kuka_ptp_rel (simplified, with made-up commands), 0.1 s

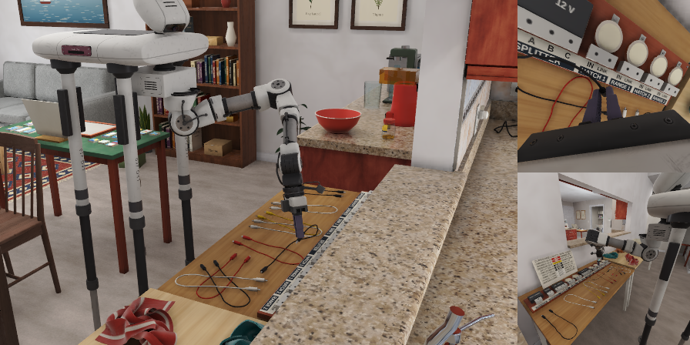R joints -38 105 114 109 -87 -46 -110, 756 -133 832, 24 -20 -95, 57 -76 31, 11. Torso joints 643. Base. Camera 1321 -1523 1564, -43 84 -33, 89 45 -1

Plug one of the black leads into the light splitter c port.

PTP_REL {A1 -0.83, A2 -0.46, A3 -0.19, A4 1.18, A5 5.88, A6 -1.51, A7 0.84}
GRIP(0.0)
SET_torso({t1 1.8})
